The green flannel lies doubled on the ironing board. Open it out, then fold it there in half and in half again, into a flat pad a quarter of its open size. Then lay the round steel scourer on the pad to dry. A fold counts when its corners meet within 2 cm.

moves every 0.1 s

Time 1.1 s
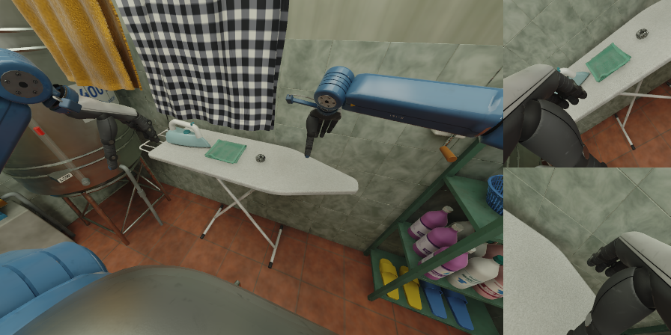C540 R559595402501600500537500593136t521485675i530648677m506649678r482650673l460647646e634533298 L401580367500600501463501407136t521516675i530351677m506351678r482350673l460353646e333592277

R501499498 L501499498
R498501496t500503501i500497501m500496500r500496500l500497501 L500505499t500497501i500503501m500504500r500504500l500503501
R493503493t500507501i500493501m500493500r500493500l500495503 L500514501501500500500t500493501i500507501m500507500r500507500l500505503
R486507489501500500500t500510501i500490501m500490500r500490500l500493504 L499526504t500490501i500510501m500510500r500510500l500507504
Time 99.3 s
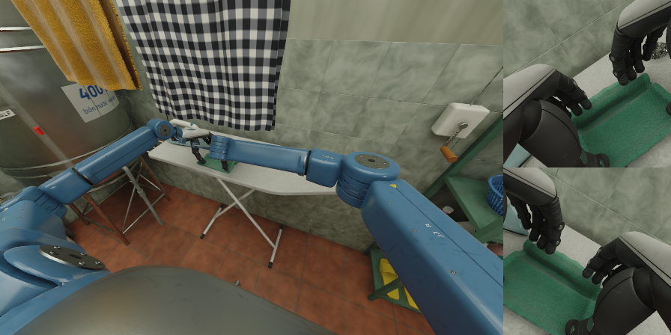C540 R470635421491596528530476592080t522516677i530617678m505617678r482617673l461621655e569573324 L442633435527596509445523419084t521486677i530381678m505380678r482380673l461377655e350596313

R500500496501500500500t500509500i500496500m500498500r500494500l500494500 L500500497501500499500t500491500i499504500m500502500r500506500l500506500
R499500496502500500500t500516499i500493500m500496500l500494500 L499500496t501485499i499508500m500504499l500505500
R499500496502500499500t501519498i500491499m500495499r500497500 L499500495501500499500t501481498i499510499m500506499r500504500l500503500
R499500496t501516498i500490499m500493499r500496500l500496500 L499500495501500499500t501484498i500510499m500507499r500505500l500504500
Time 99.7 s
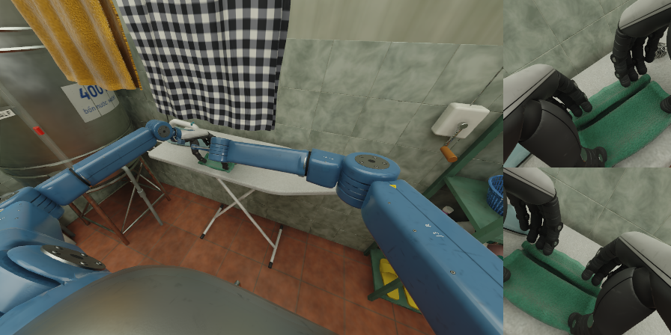C540 R470635420492595529530475592060t522530676i530610678m505613678r482612673l461614655e569573324 L441633434528596509446524420065t522473676i529389678m506385677r482386673l461384655e349595312

R499499496t500512498i500491499m500492499r500493500l500493500 L499500496t500487498i500509499m500508499r500507500l500506500
R500499496t500508499i500492500m500493500r500492500l500492500 L499499496t500491499i500508500m500508500r500508500l500508500
R500499496t500506499i500494500m500494500r500493500l500493500 L499499496t500493500i500506500m500507500r500507500l500507500
R500500496499500501500t500503500i500496500m500495500r500494500l500494500 L499499496499500501500t500497500i500504500m500505500r500506500l500507500
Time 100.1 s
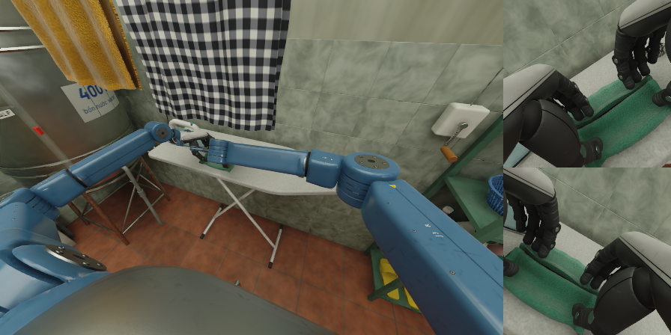C540 R470635419492595529529474592038t523542674i530599677m506604677r482603673l460606655e569573324 L441634433529595510446525420041t523460674i529399677m506394677r482395673l461392655e348594310

R499500496497500501500i500497500m500496500r500494500l500495500 L500500496498500502500t500500501i500503500m500504500r500506500l500506500
R499500497497500501500t499499501m500497500r500495500l501495500 L500500497497500502500t499502501m500503500r500506500l500506500
R499500497497500501500i500498500m500497500r500496500l501496500 L500500497497500502500m500503500r500505500
R500500498495500502500t500501500i500498500m500497500r500497500l500497500 L500500497496500503500i500501500m500503500r500504500l500504500
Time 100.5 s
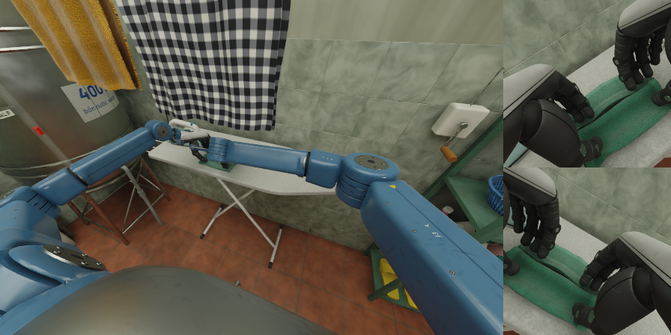C540 R469636418491596525530479593034t522543675i530596677m506600677r482597673l461600655e569573324 L440634432526596506445520419038t522459675i529402677m506399677r482402673l461399655e348594311

R501500498493500503500t500500501r500497500l500497500 L500501498495500504500t500503501
R501500498495500502500t500498501 L500500499496500503500t500504501m500501501r500502500
Rt500496501i500501500r500498500l500498500 Li501500501r500502500l500501500
Ri500500501m500498501r500498500l500498500 Lr500502500l500501500
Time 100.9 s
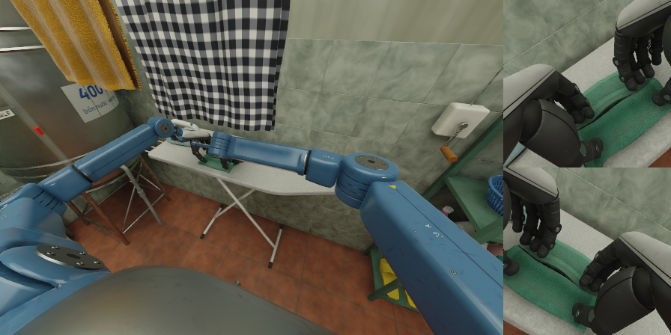C540 R469637417488598519530486594033t522543675i530595677m506599677r482594673l461597655e568573324 L440635431522597501444514418039t522461676i529403677m506400678r482404673l461402655e350594314

Rt500496501i500501501 Lm500501500r500502500l500502500
L500500498m500502500r500502500
Rr500499500l500499500
R501500500498500501500t499498501m500499500r500501500l500501500 L501501499498499501500t499503501i500499500m500501500r500500499l500499500
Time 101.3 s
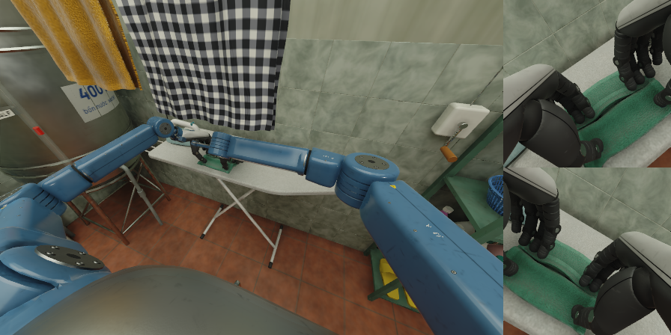C540 R469636417488598519530486594036t522540676i530596678m506598678r482592673l461595655e569573324 L440635431522597501445514418039t522462676i530403678m506400678r482406673l461403655e350594314

R501501502496500501500t499497501r500503500l500503500 L502501501497499502500r500497500l500497500
R502501502496500502500t499493501i500504500m500502500r500508500l500508500 L502501502496500503500t499507501i500495500m500497500r500492500l500491500
R502501502496500502500t500498500i500501500m500499500r500504500l500504500 L502502502497500503500t500503500i500499500m500501500r500495500l500495500
R502502503496500501500t500494500i500504500m500503500r500505500l500505500 L502502502497500502500t500506500i500495500m500496500r500493500l500494500
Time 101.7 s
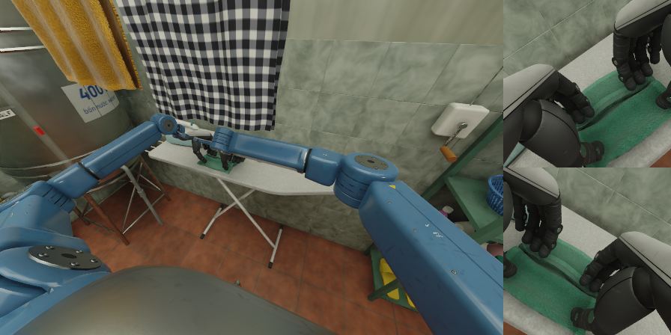C540 R469637419486598512530492595040t521536677i530597678m506596677r482598673l461601655e568573324 L441635432519598496445508417044t521466676i530401678m506401677r482400673l461397655e353595318

R502502503497500501500t500498500i500501500m500501501r501500500l500500499 L502502502497500502500t500503500i500498500m500498501r500497500l500499500
R502501502498500501500t500494500i500506500m500506501r500504500l500503500 L502502502t500507500i500494500m499493501r500493500l500496500
R503501502t500497500i500504500m500505501r500501500l500501500 L502502502499500501500t500505500i500496500m499495501r500498500l500499500
R502501502t500494499i500508500m500509501r500504500l500504500 L502502502t500508500i499493500m499490501r500497500l500496500
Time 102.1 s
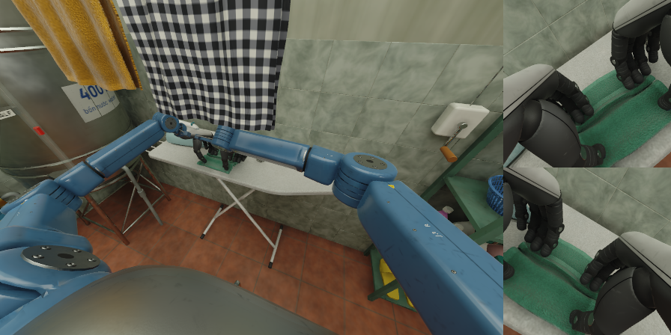C540 R470637420485598510530495595048t521532677i530601678m506600677r482601673l461604655e567573324 L441635433518598494444505417051t522471676i530397678m506399677r482394673l461394655e355596321

R502501502t500496500i500504501r500501500l500501500 L502502502t499505500m499491502r500501500l500499500
R502500502t500494500i500507501m500509501r500504500l500505500 L502501501t499507500i499493500m500488502r500497500l500495500
R502500502499500500500t500491500i500509500m500511501r500507500l500507500 L502501501t499510500i500494500m500485501r500494500l500493500
Rt500487499i500510499m500514500r500510500l500510500 Lt499513500i501493500m500481501r500490500l500491500
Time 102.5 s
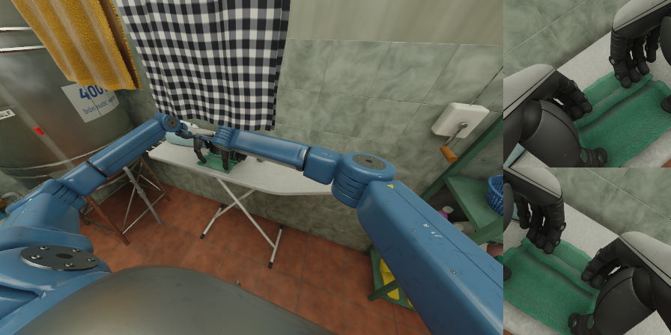C540 R470637421485599509530496595064t522525676i530611678m506609678r482607673l461610655e567573324 L442636435517598494444505417070t522478676i529388678m505385678r482390673l461387655e356597322

Rt500487500i500505500m499514500r500508500l500508500 Lt499512500i501496500m500486500l500493500
R501499499t500490500i500501500 Lt499511500m501500500
Ri500498500 L500500498500500500500m500507500
Rt499504500m500502500r500499500l500498500 Lt499497500i500501500m500500499r500501500l500501500
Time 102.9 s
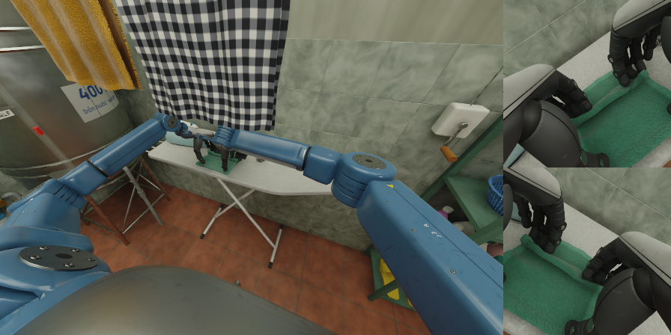C540 R470637421485599509530496595081t522515676i530613678m505620678r482613673l461616655e566573324 L442636435517598493444504417081t522486676i530385678m506380678r482384673l461382655e357597322

Rt500513500i500497500m500496500r500498500 L501500498t500488500i500504500m500498500
Rt500520499i500494500m501494500 Lt500481499i500507500m500498500
Rt501520498i500493499m501493499 Lt500480499i500507500m500502500
Rt500515498i500493499m500493499r500497500l500497500 L501500499t500485498i500506499m500504499r500503500l500502500
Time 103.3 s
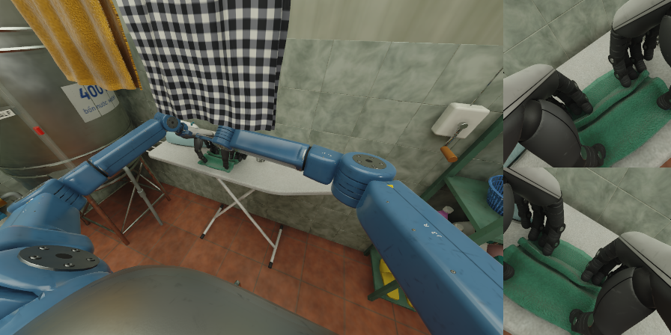C540 R470637421485599509530496595058t522532675i530608678m506615677r482611673l461614655e567573324 L442636434517598493444504417064t522471676i530391678m506379678r482385673l461383655e357597322

Rt500506500m500494500r500495500l500495500 Lt500493500i500505500m500505500r500505500l500505500
Rt499499501r500494500l500494500 Lt500499500i500503500r500506500l500506500
Rt499496501m500496500r500494500l500494500 Lt499502500m500503500r500505500l500505500
Ri500499501 Lt499502500m500503500r500505500l500504500
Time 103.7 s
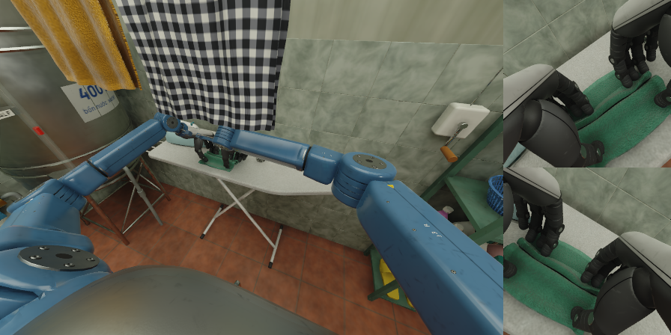C540 R470637421485599509530496595049t522536675i530604677m506609677r482604673l460607655e567573324 L442636434517598493444504417055t522466675i530395678m506384678r482392673l461389655e357597322

Rt499496501m500498501r500497500l501497500 Lt499502501m500502500
Rt500496501i500500501m500499501 Lt500503501
Rm500498501r500498500l500498500 Ll500501500
Rm500498500r500498500l500498500 Lm500501500r500502500l500502500
Ri500499500
Lr500501500
Rr500499500
hold
R500500499t500496501i500502500m499500500r500502500l500502500 L501499499t499506501i500498501m500499500r500498500l500498500
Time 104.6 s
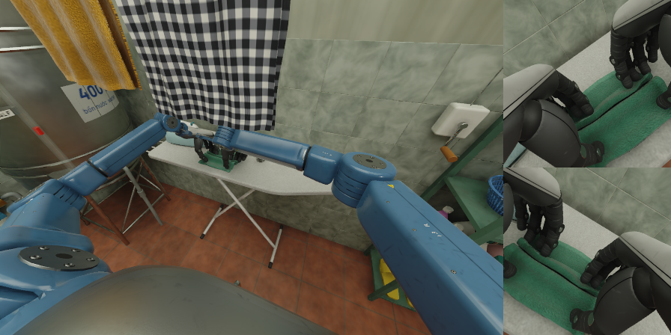C540 R470637421486599509530496595051t522533676i530603678m506608678r482601673l461603655e567573324 L442636434517598493444504417054t522467676i530395678m506386678r482396673l461393655e357597322

R501499500t499491501i500507500m500503500r500509500l500509500 L501499500t499512501i500493501m500498500r500492500l500492500
Rt500486500i500511500m500506500r500514500l500514500 Lt499516500i500489500m500497500r500488500l501491500
Rt500487500m500507500r500512500l500512500 Lt500515500i500490499m500497500r500489500l500492500
R500500499t500489500m500506500 Lt500513500i500494500l500493500
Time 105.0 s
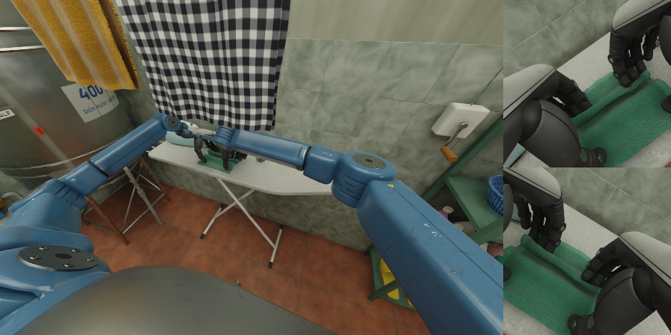C540 R470637421485599509530496595069t522522677i530613678m506612678r482613673l461616655e566573324 L442636435517598493444504417073t521479676i530385678m506384678r482385673l462384655e357597322

Rt500496500i500498500m500501500r500499500l500498500 Lt500506500i500501500m500503500r500501500l499499500
R501499499t500495500i500501500m500503500r500501500l500500499 L501500499t500508500i500499500m500499500r500499500l500497500
R501499500i500501500r500501500 L501500500t499506500i499500500m500500501r500499500l500499500
R501500501t499492500i500505500m500506501r500505500l500505500 L502500501500500500500t499510500i500495500m500495500r500495500l500495500
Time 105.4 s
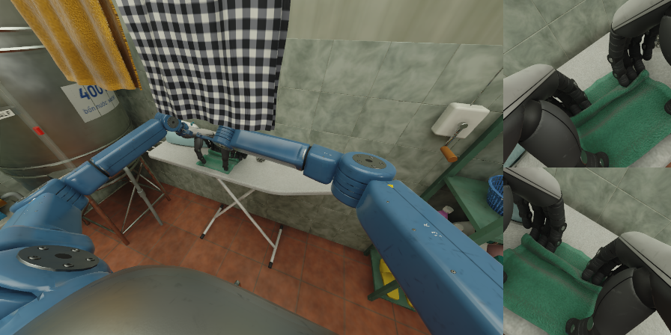C540 R470637422485599509530496595076t522517677i530614678m506615678r482615673l461617655e566573324 L442636435517598493444504417080t522485676i530384678m506383678r482383673l461379655e357598322

R501500501t499495500i500502500m500504501r500502500l500502500 L502500501t499506500i500499500m500499500r500499500l500499500
R502499501t499493500i500504500m500507501r500504500l501503500 L501499501t499509500i500496500m500496500r500497500l500497500
R502499501i500502500m500505500r500502500l500502500 L501499501t500506500i500499500m500498500r500499500l500499500
R502500501t499492500i500505500m500508500r500505500l501501501 L501500501t499509500i500495500m500495500r500495500l500496500
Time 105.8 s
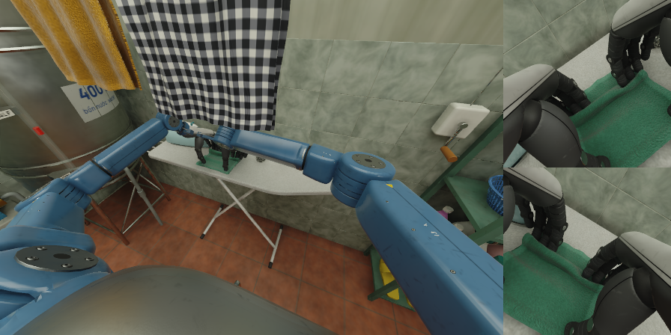C540 R471637422485599509530496595084t521513677i530617678m506619678r482618673l461620655e566573324 L443635436517598493444503417088t522490676i530381678m506381678r482380673l461376655e359598324

R502500501500500501500t499491499i500506500m500509499r500506500l500506500 L501500501500500501500t499511500i500494500m500493500r500493500l501499500
Rm500509499 Ll501498500
Ll500497499
R500499499m500505500 Lt499506499m500499500
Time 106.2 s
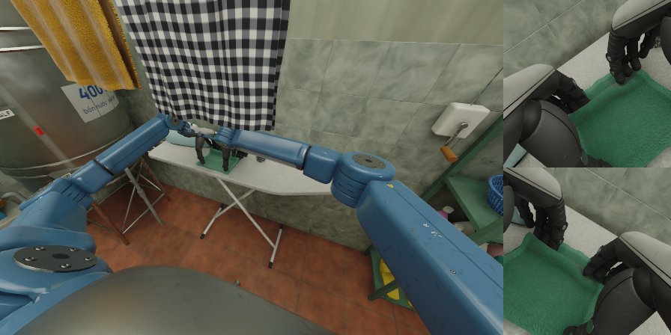C540 R471637423485598508530497595099t521506676i530623678m506629677r482624673l461627655e566573324 L443636437516598492444502417102t521499677i530374678m506375678r482373673l462373655e359599324

Rt500502501m500499501r500497500l500496500 Lt500499500i500501500m500501500r500504500l499501500
Rt500504501i500499500m500498501r500496500 Lt500498500r500507500l500506501
R500499498500500500500t500505501m500497501 Lt500496500
R501498499498500501500t500508500i500497500m500496500 L501498499499500501500t500492501i500503500m500501500
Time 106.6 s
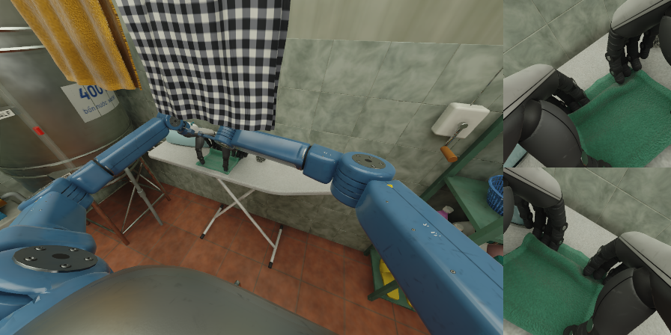C540 R471637423485598508530497595097t521507677i530623678m506628678r482621673l461623655e566573324 L443636437516598492444503417102t522498677i530375678m506375678r482379673l461377655e359599324

R501497501496500501500t500510500i500496500m500496500 L501497501497500502500t500489501i500504500m500502500
R502497502496500501500 L501496502i500505500m500503500r500501500
R502498501t500507500i500495500m500495500r500497500l500497500 L501497502t500493500i500504500m500504500r500502500l499501500
R502499500t500506500i500495500m500494500r500496500l500496500 L501498501t500495500i500504500m500504500r500503500l499503500
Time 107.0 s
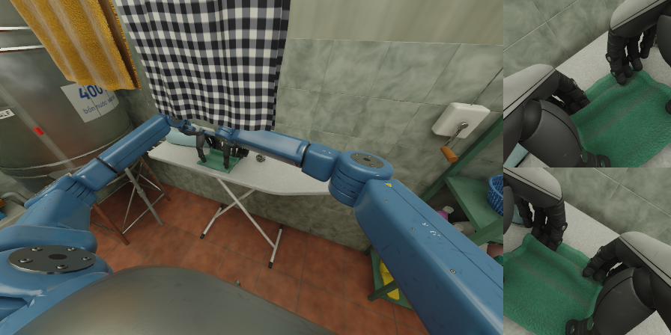C541 R471637424484599504531502595085t521516677i530619678m506625678r482620673l461623655e565572324 L443635437515598489444499417089t522489677i530380678m506378678r482380673l461378655e362598327

R502499501t500506500i500495500m500494500r500495500l500495500 L502498501t500495499i500504500m500504500r500504500l500504500
R502499501t500506500i500495500m500494500r500495500l500496500 L502498501t500494499i500505500m500505500r500505500l500505500
R501499501t500505500i500495500m500494500r500495500l500495500 L501499501t500494500i500505500m500505500r500505500l500505500
R501499501t500505499i500495499m500494499r500495500l500495500 L501499501t500494500i500506500m500506500r500506500l500506500
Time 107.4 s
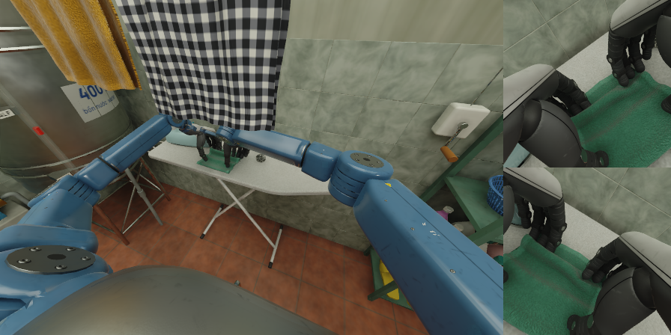C541 R472637425484599504530501595070t522524677i530612678m506619678r482614673l461616655e564572324 L443635439515598489444499417075t522482677i530386678m506384678r482386673l461384656e363599327

R502499501t500505499i500495499m500494499r500495500l500495500 L501498502499500501500t500494500i500506500m500506500r500506500l500505500
R502499501t500505499i500495500m500494500r500495500l500496500 L502498502t500494499i500506499m500506499r500506500l500505500
R502499501i500496500r500496500l500496500 L502498502500500500500t500494499i500506499m500506499r500506500l500505500
R502499501t500504500i500496500m500496500r500496500l500496500 L501499501m500505500r500506500l500506500
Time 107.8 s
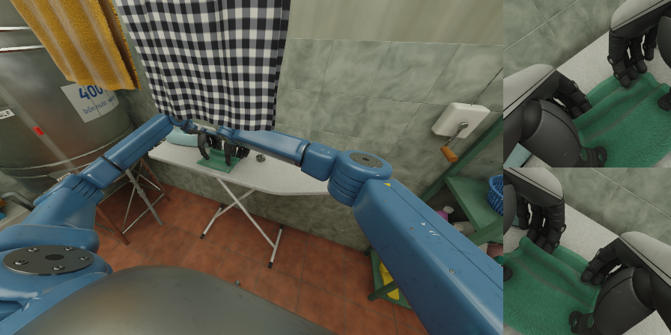C541 R472637426484599504530502595059t522530676i530606678m506612677r482608673l461610655e564572324 L444635440514598488444498417061t522475676i529393677m506391677r482393673l461391655e364599329

R502498501t500504500i500496500m500496500r500496500l500496500 L501498501t500497500i500504500m500504500r500505500
R502499501499500501500t500504500m500496500r500496500 L502498501t500496500i500504500m500504500r500504500l500504500
R502499501t500504500i500496500m500496500r500496500l500497500 L502498502t500496500i500504500m500504500r500504500l500503500
R502499501t500504500i500496500m500496500r500496500l500497500 L501498502t500495499i500504500m500504500r500504500l500504500
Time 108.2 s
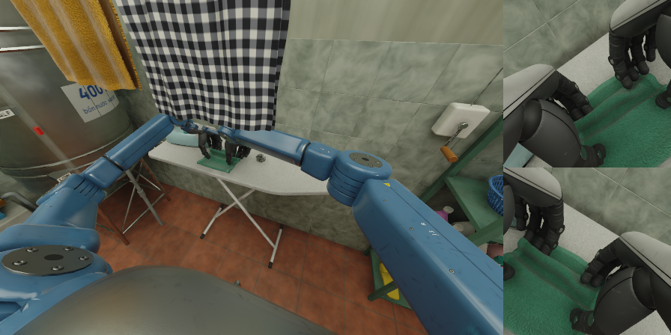C541 R473637427483599503530503595051t522533676i530603678m506609677r482604673l461606655e564572324 L444635441514598488444498417053t522471676i529398677m506395677r482398673l461396655e365600330

R502499501t500504500m499496500l500496500 L501498502t500495499i500504500m500504500r500504500l500504500
R502499501t500504500i500497500m499496500r500496500l500496500 L501498501t500495500m500504500r500503500l500504500
R502499501t500504499i500497499m500496500l500496500 L502498501500500501500i500503500r500503500
R502499501t500504499i500496499m500496500r500496500l500497500 L502499501t500496500i500503500m500503500r500503500l500503500
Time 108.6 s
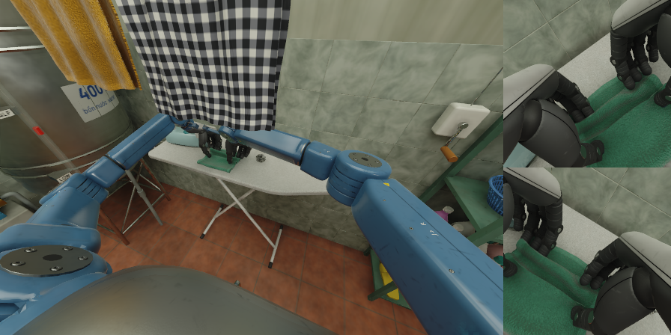C541 R473637428483598503530503595042t522538676i530598678m506604677r482599673l461602655e563572324 L445635442514598488444498417043t522465676i529402677m506401677r482403673l461400655e367600331

R502499501m500497500r500497500l500497500 L503499501t500496500i500504500m500504500r500504500l500504500
R501498501t500502500i500498500m500498500 L502499501500500500500i500504500
R501498501499500500500t500502500i500498500m500498500r500499500l500498500 L501498502t500496500i500503500m500503500r500503500l500503500
R502499501r500499500 L501498502t499496499i500503500m500503500r500503500l500503500
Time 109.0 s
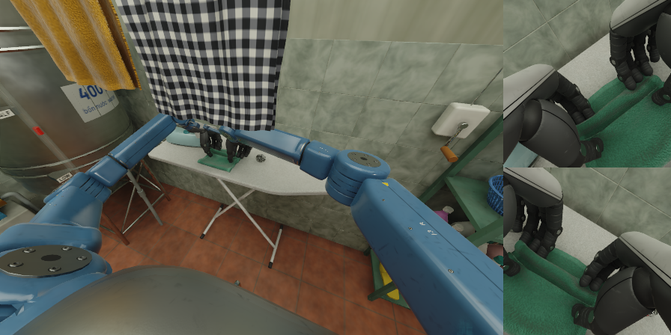C541 R474637430483599502530503595034t522542675i530595677m506599677r482595673l461598655e562571324 L445635443513598488444497417034t523461676i529407677m506405677r482408673l461405656e368600332

R502499501t500502500i500498500m500499500r500498500l500498500 L502498502499500500500i500503500m500503500r500504500l500504500
R502499501t500502500m500499501l500498500 L502498501t500497500i500503500m500503500
R502499502t500502500i500498501r500498500l500498500 L502498501500500501500t500498500i500503500m500503500r500503500l500503500
R502499501502500500500t500502499i500498500m500499500r500498500l500498500 L501499501502500500500t500497500
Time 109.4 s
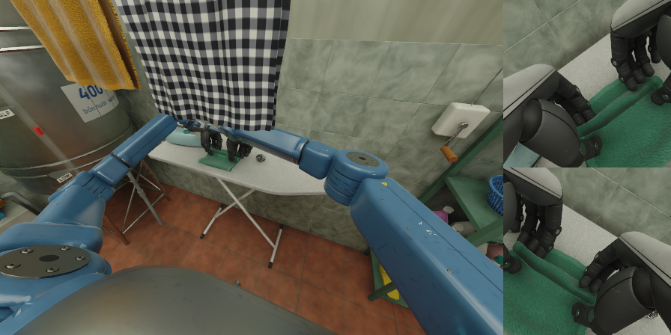C541 R474637431483599501530504595030t523544675i530592677m506596677r483593673l461596655e561571324 L446635445513598487444496417026t522457675i529411677m506409677r482412673l461409655e369600334

R501499499505501499500t499503500i500497500m500499500r500498500l500498500 L501500500504500497500t500497500i500503500m500503500r500503500l500503500
R501500499507501498500m500499500r500498500l500498500 L500500499506500496500t500497500
R500501499507500497500 L500500498507500495500t500497500i500503500m500503500r500503500l500503500
R501500499505500498500t500503500i500498500m500499501r500498500l500498500e496508499 L500499499505500496500t500497500i500503500m500503500r500503500l500503500
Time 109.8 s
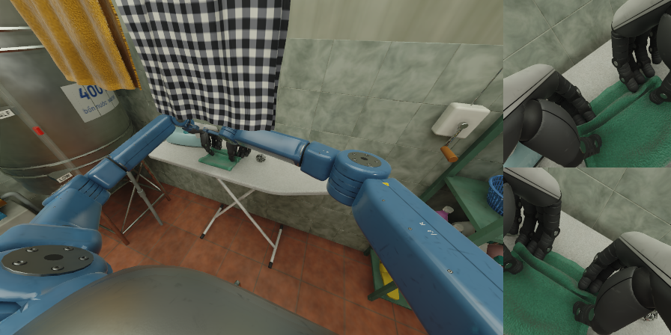C541 R474637432486598510531495595025t522546675i530590677m506595677r483591673l461594655e563571324 L446635445518598494444505417020t522455675i529414677m506412677r482415673l461412655e366602330

R502500500m500498500r500498500l500498500 L501500500503500498500t500496500
R502500502501500500500i500498500l500497500 L502499501502500499500t500496499i500503499m500503499r500502500l500503500
R502499502502500500500t500503499i500498500m500498500r500498500 L502500501502499499500t500496499i500503500m500503500r500503500
R502499501i500498500r500498500l500498500 L501500501503499498500t500496499l500503500
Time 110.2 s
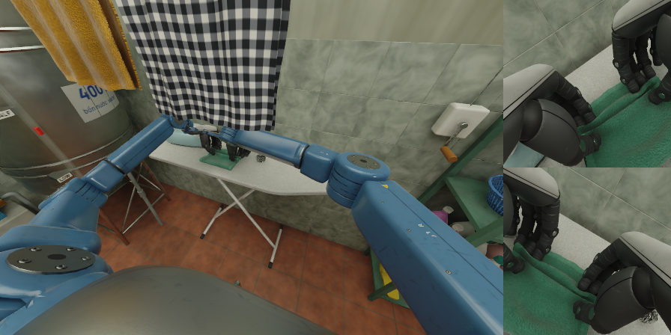C540 R475637433486598513531492595021t522547675i530587677m506592677r483589673l461591655e563573324 L446636446520598498445510417014t523451675i529417677m506415677r482418673l461415655e366603328

R502499501502500499500 L500499500503500498500i500502500
R502499501502500499500t500502500i500498500m500499500l500499500 L500499500503500498500t499496500i500502500m500502500r500502500
R501499500503500499500r500499500 L501500500504500497500l500501500
Rt500502500l500499500 L501500500i500503499r500502500l500502500
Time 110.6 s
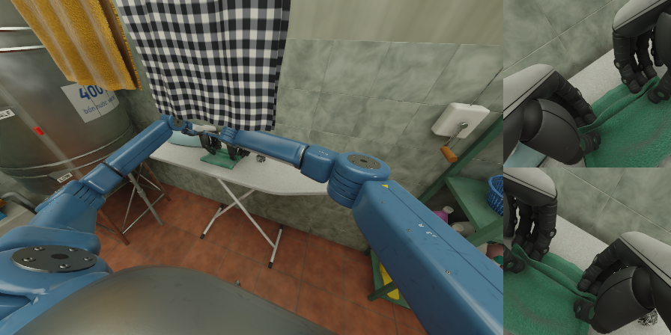C540 R475637434488598516531488594018t522549675i530586677m506591677r483587672l460590655e564573324 L447635447524597503445516418011t522450675i529418677m506418677r482421673l461417655e364604326

R501499499t500503499m500499500r500498500l500498500 Lt500495499i500504499m500503500r500502500l500503500
Ri500498499 Lr500502500
Lr500502500
R501498499 L501499499t499495499i500503500m500502500r500502500l500501500
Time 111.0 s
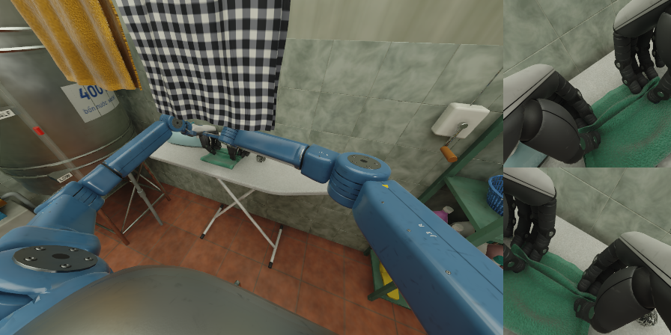C540 R475637434488598517531488594016t522550674i530585677m506590677r483585672l460588655e564573324 L447635448524597503445516418008t523449676i529420677m506420677r482423673l461420655e364604326

R501497499i500499500 L501498499
R501496499 L501496499i500504499l500502500
R500494499 L501494499t500494499i500504499m500503499r500502500
Li500504499l500502500
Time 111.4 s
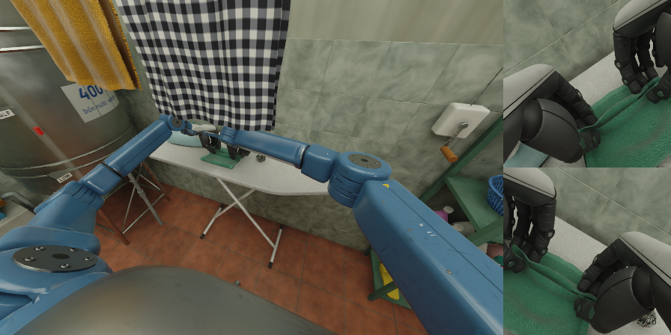C541 R476637434488598517531488594015t522551674i530584677m506590677r483585672l460588655e564572324 L447635448524597503445516418007t522449676i530421678m506421678r482424673l461421656e364604326

Lt500494498i500504499
Lt500493498i500505499m500503499r500501500l500502500
R501498498t500501500 Lr500501500
hold
R502495501 L502494502r500501500
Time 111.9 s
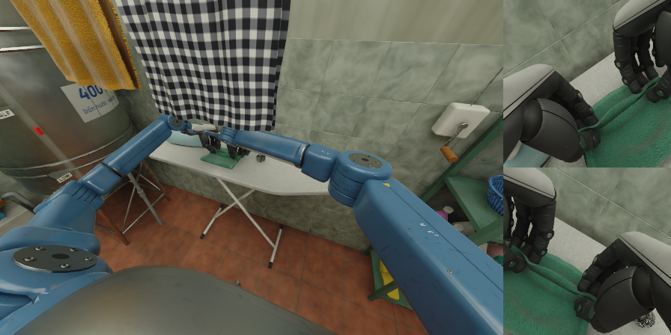C541 R476636434488598517531488594015t522551674i530584677m506590677r483585672l460588655e564572324 L447634448524597503445517418005t522449676i530422678m506422677r482427673l461424655e364603326

R503492504 L504489506
R505492508m500499500 L507490512
R507495511t500501500 L509495517
R508498514 L510498519
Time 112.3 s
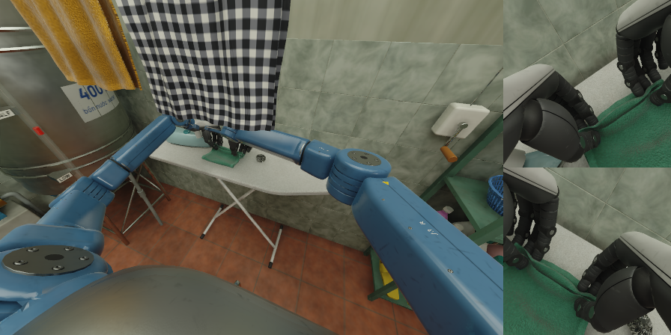C540 R477634438488598516531488594014t522551674i530584677m506589677r483585672l460588655e563571324 L449631453524597503445516418005t522449676i530422678m506422677r482427673l461424655e369604331

R507499514r500499500l501499500 L509499518
R506501510t500502500i500499500 L508501515
R505502507 L506502511
R504502504 L504502505
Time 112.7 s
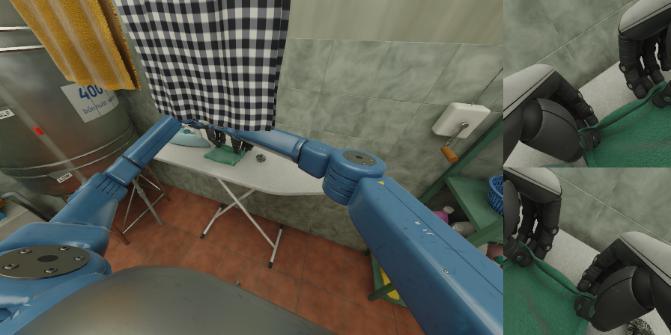C541 R480635443488598516531488595013t522552675i530584677m506589677r483584672l461587655e560571324 L452633460524597503445516418005t522449676i530422678m506422677r482427673l461424655e376605337

Ri500498500m500499501r500499500l500499500
hold
Rt500502500m500499500 L500499498501500500500
Ri500497499m500498499r500499500l500499500
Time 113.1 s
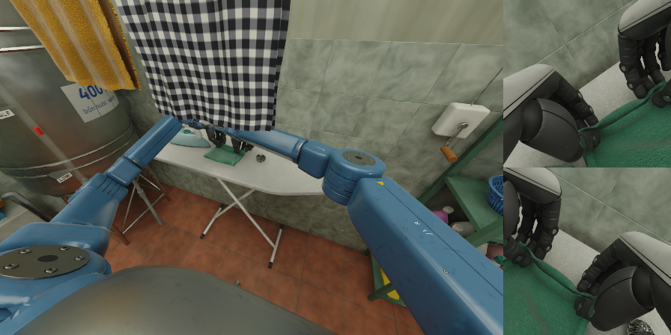C541 R480635444488598517531488594012t523553675i530583677m506588677r483583672l461586655e560571324 L453633460524597504445517418005t522449676i530422678m506422677r482427673l461424655e377605337

Rt500503499
Rr500498500l500498500
L500497499
hold
hold
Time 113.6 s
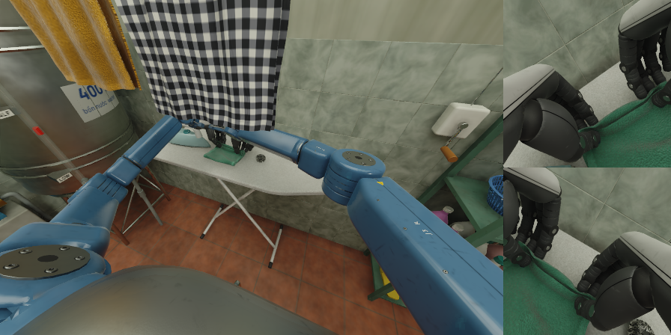C541 R480635444488598517531488594010t523553674i530583677m506587677r483581672l461584655e560571324 L452633461524597504445517418005t522449676i530422678m506422677r482427673l461424655e377605337

hold
hold
R501493499 L501495500
R502487500 L501491501
R503486502 L502490502
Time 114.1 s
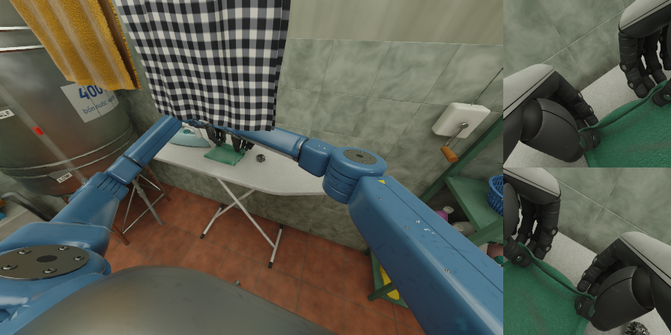C541 R480632444488598517531488594010t523553674i530583677m506587677r483581672l461584655e560570324 L453631461524597504445517418005t522449676i530422678m506422677r482427673l461424655e377605337

R504488503 L503492502
R502493502 L502494502
hold
hold
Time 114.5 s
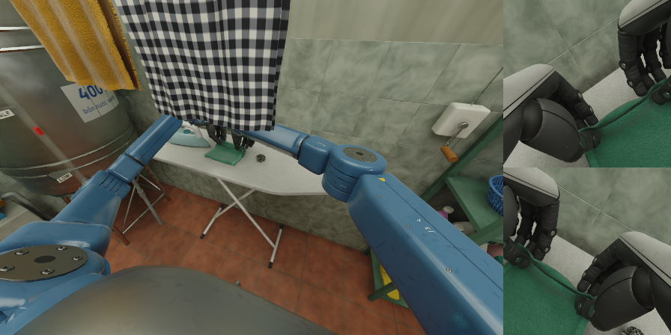C541 R481630446488598516531488594010t523553674i530583677m506587677r483581672l461584655e559568324 L453629462524597504445517418005t522449676i530422678m506422677r482427673l461424655e378604339

R501498498
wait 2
L501499498
R501498498
L501498498
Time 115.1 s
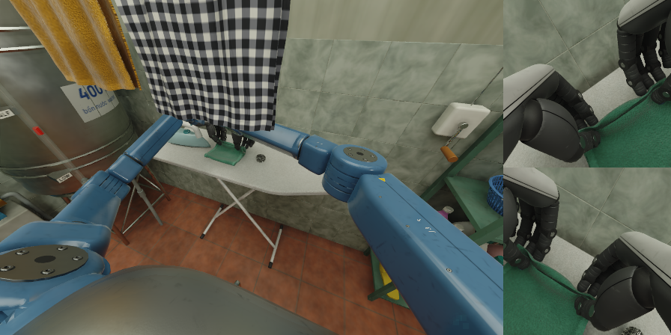C541 R481630446488598517531488594010t523553674i530583677m506587677r483581672l461584655e559568324 L453630462524597504445517418005t522449676i530422678m506422677r482427673l461424655e378604338

hold
hold
hold
R504500504 L502500501
R506502510 L503502503
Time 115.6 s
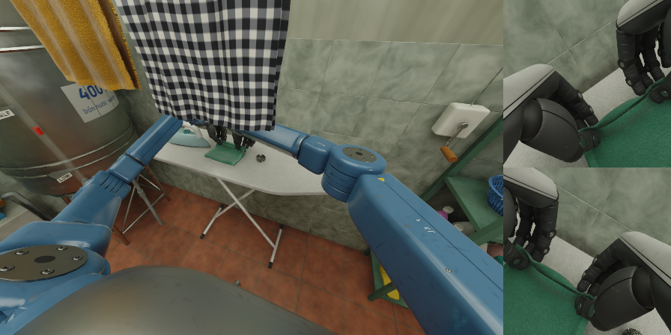C541 R482630448488598516531488594010t523553674i530583677m506586677r483581672l461584655e559568325 L454630463524597504445517418005t522449676i530422678m506422677r482427673l461424655e379604339

R505506507 L503506503
R501508501500500501500 L501508501500500501500
R500508495499500501500 L500506498499500501500
R498506491498500501500 L499503496498500502500
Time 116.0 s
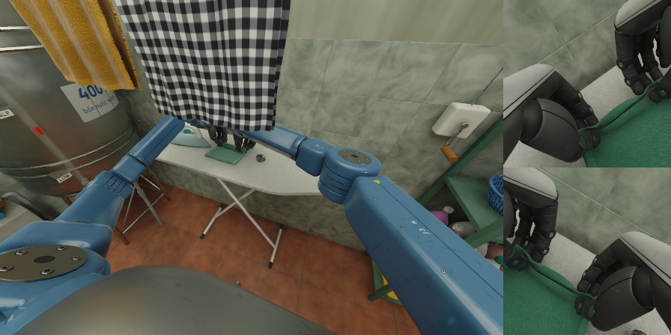C541 R482634448487598515531490595010t523553674i530583677m506586677r483581672l461584655e557570324 L454634463523597502445515418005t522449676i530422678m506422677r482427673l461424655e380605339

R497505490498500501500 L499502495497500502500
R498505491498500501500 L499502495497500502500
R499503494
R500501496499500500500
